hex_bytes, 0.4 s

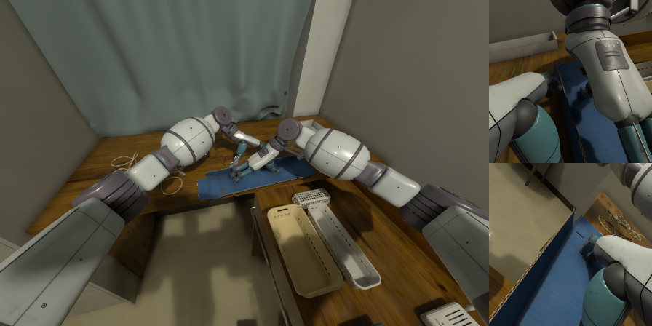R 55 515 512, -6 99 13, -95 -1 -32, 119, tips 21 -44 130, 30 159 131, 5 160 132. L 38 489 571, 13 92 -38, -95 0 -32, 119, tips 24 45 130, 32 -159 131, 6 -160 132. Base. Head -9 40. Camera 611, 0 64 77, 100 0 0

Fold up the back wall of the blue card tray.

7F28185F97F48017AA0008047F37FC7FA8157F480B8187EB6C67EB6BB8115488080007DD8008057F47F87FB800800800800800800800800
